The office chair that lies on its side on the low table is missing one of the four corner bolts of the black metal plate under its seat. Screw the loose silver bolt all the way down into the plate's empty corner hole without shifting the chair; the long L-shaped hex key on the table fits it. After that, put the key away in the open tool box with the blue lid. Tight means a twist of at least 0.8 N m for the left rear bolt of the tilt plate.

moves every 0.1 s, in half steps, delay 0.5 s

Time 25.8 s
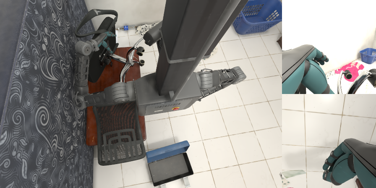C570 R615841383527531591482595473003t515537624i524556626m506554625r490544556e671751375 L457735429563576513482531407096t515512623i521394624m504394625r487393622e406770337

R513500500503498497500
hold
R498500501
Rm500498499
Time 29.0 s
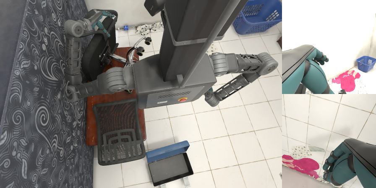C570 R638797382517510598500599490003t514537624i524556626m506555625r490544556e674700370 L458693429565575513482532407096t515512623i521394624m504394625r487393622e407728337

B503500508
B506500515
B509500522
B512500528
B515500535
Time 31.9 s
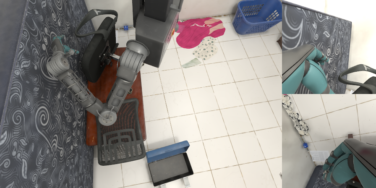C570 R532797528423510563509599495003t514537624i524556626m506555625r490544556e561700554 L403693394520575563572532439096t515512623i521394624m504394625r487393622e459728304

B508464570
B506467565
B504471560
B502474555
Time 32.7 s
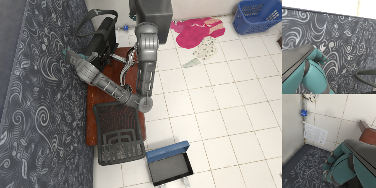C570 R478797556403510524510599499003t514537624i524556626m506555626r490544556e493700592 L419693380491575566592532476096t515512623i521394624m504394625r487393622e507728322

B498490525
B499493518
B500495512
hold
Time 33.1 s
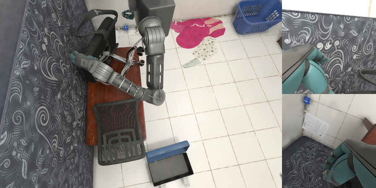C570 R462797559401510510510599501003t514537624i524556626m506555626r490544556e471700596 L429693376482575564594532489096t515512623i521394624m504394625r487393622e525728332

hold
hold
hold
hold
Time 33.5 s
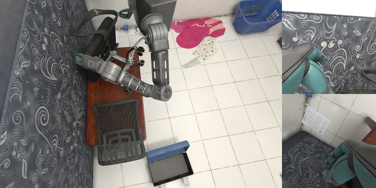C570 R454797559401510502510599502003t514537624i524556626m506555626r490544556e460700597 L435693374477575562595532496096t515512623i521394624m504394625r487393622e534728337

hold
hold
hold
R499498474497504503500
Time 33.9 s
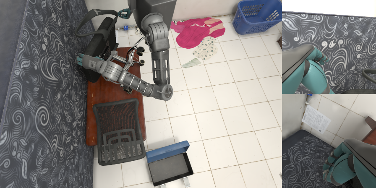C570 R453797559401510501510599502003t514537624i524556626m506555626r490544556e459700597 L436693374477575562595532497096t515512623i521394624m504394625r487393622e535728338

R496496446494508508500t503508498m500497498
R495496413489512512500
R495496397487516516500
R496494389486518517500
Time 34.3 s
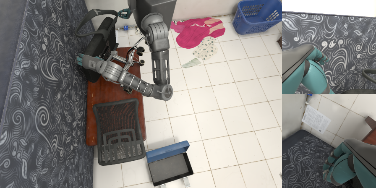C570 R453797559401510501510599502003t514537624i524556626m506555626r490544556e459700597 L436693374477575562595532497096t515512623i521394624m504394625r487393622e535728338

R494494387486518517500
R493494389486516517500
R493494389487516516500e514592433
R493492389484516516500e537584438
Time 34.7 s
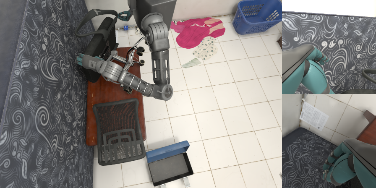C570 R452796549400505505505600497003t515537624i524556626m506554625r490544556e458708594 L436693374477575562595532497096t515512623i521394624m504394625r487393622e535728338

R494492390484516516500e558580441
R493494391486516517500t501509497m500499499e571576435
R487492373483514517500t500509497i499495498m499498499e576576423
R486492371484514516500e583568418
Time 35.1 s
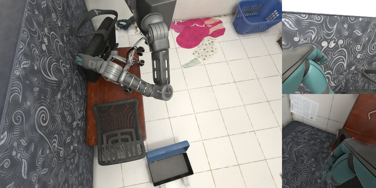C570 R451795527402495518492599487003t516537625i524556626m506554625r490544556e457729582 L436693374477575562595532497096t515512623i521394624m504394625r487393622e535728338

R488492382487514516500t499504499r500499501e584558414
R493494404490512513500t500504499e579544413
R496496414492508509500t499500502i501498501m500499502r500497510e571532417
R496498420494504505500e564522430
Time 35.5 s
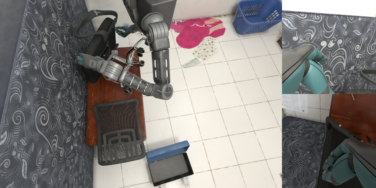C570 R450793508406486530479596480003t519536625i524556626m507553625r490544556e467745569 L436693375477575562595532497096t515512623i521394624m504394625r487393622e535728338

R496498427t499500501i500499501m500501501e556514440
R499500446t500505498i499497499m500497499r500500502e537508451
R499500462t500509497i499495498m500495498r500500498
R499500480t500508497m500495498r500500497
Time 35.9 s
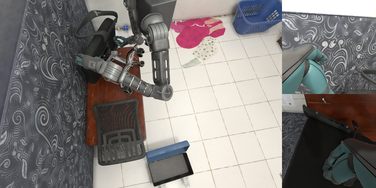C570 R448791484412479542466591474000t516542623i523553624m506552624r490543556e483757551 L436693374477575562595532497096t515512623i521394624m504394625r487393622e535727338

Rt500504499i499498499m500498499r500500497
Rr500500497
R501500502r500501498
Rm499498499
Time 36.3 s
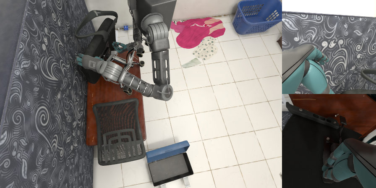C570 R447791469413478545464589473000t516542625i524552626m506552625r490540565e494761538 L436692373477575562595532497096t515512623i521394624m504394625r487393622e535728338

hold
hold
R500500500
hold
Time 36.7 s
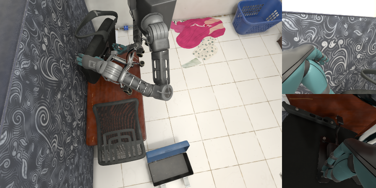C570 R447791466413478544464589472000t516542624i524551625m507550625r490540562e495761536 L436693374477575562595532497096t515512623i521394624m504394625r487393622e535728338

hold
R497500515492500496500
R494502531484500490500
R494502546476500486500
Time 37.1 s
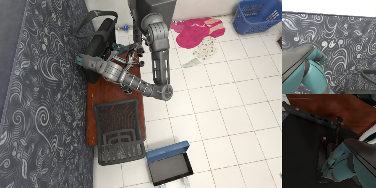C570 R447791466413478544464589472000t515542624i523552625m506550625r490541561e495761536 L436693374477575562595532497096t515512623i521394624m504394625r487393622e535728338

R496504551469500484500
R497504547464502485500
R499506540463504487500
R501510533464504488500
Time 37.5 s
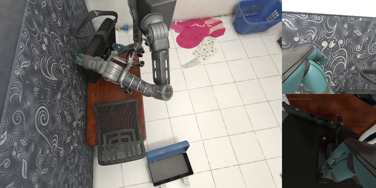C570 R447791468412482545466589469000t515542624i523552625m506550625r490541561e495760540 L436692373477575562595532497096t515512623i521394624m504394625r487393622e535728338

R503512529464504491500
R502516524464506491500
R504520520462508492500
R503524516464510494500
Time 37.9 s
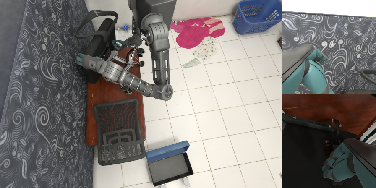C570 R446792477412498547474584453000t515542624i523552625m506550625r490541561e495757551 L436693374477575562595532497096t515512623i521394624m504394625r487393622e535728338

R502528514464510494500
R501530510464510494500
R502534509464512494500
R502538506465512495500
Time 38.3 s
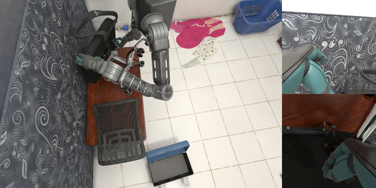C570 R447795483414517548477571434000t515542624i523552625m506550625r490541561e494752562 L436693374477575562595532497096t515512623i521394624m504394625r487393622e535728338

R501540504465512495500e492490515
R501542504465512495500e490492513
R500546503464514494500
R501548502464514494500
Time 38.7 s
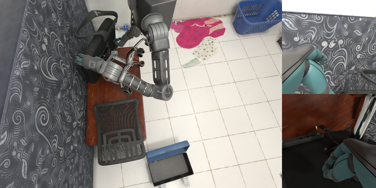C570 R447801486418534547475553419000t515542624i523552625m506550625r490541561e493748569 L436693374477575562595532497096t515512623i521394624m504394625r487393622e535728338

R501550502464512494500
R501552502465512493500
R501554502464514491500
R501554502464514491500
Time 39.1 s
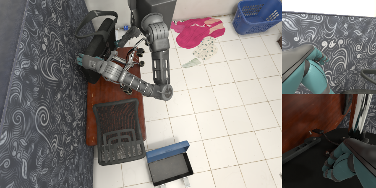C570 R448811487424549543468530410000t515542624i523552625m506550625r490541561e492746572 L436693374477575562595532497096t515512623i521394624m504394625r487393622e535728338

R503556500464512491500
R502556499465512490500
R502554499464514488500
R503554497466514487500
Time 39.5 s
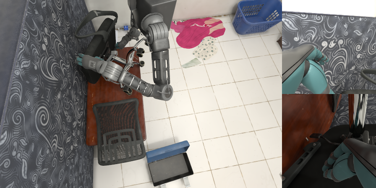C570 R448821487430561537462511408000t515542624i523552625m506550625r490541561e492745572 L436693374477575562595532497096t515512623i521394624m504394625r487393622e535728338

R505554496466514487500
R505552496467514486500
R505548496467514486500
R503544495467514486500
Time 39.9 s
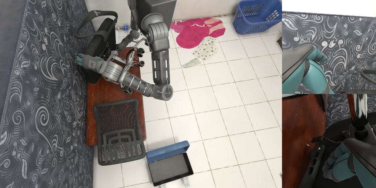C570 R449833487437573526454491412000t515542624i523552625m506550625r490541561e492747571 L436693374477575562595532497096t515512623i521394624m504394625r487393622e535728338

R504542492466514484500
R503538487466516484500
R501534486467516486500
R500528484468518487500
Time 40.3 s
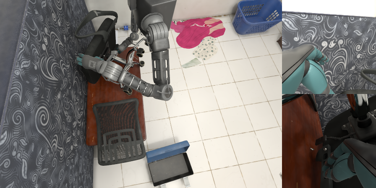C570 R450844486446583513444475421000t515542624i523552625m506550625r490541561e492749567 L436693374477575562595532497096t515512623i521394624m504394625r487393622e535728338

R499522483468518487500
R497516481473516489500
R497510484479512491500
R499504490488506495500
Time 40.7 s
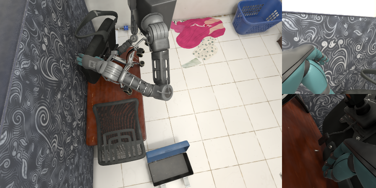C570 R451853484455589498433465434000t515542624i523552625m506550625r490541561e491752563 L436693374477575562595532497096t515512623i521394624m504394625r487393622e535728338

hold
hold
hold
R515498506505496493500
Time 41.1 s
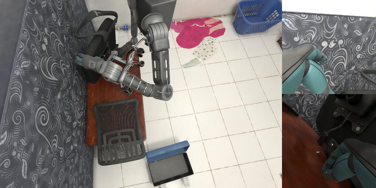C570 R451858479462591482422458453000t515542624i523552625m506550625r490541561e489755557 L436693374477575562595532497096t515512623i521394624m504394625r487393622e535728338

R533498511507490486500
R551496520510484478500
R562494524511478473500
R567492527512476471500e493468550
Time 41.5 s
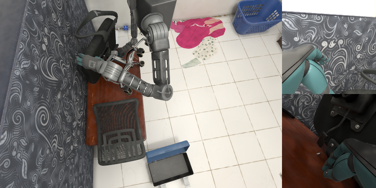C570 R451858478463591479421458456000t515542624i523552625m506550625r490541561e489755557 L436693374477575562595532497096t515512623i521394624m504394625r487393622e535728338

R569492526511476473500e489470546
R570492527510476471500
R571492529510476471500
R563494528508480475500
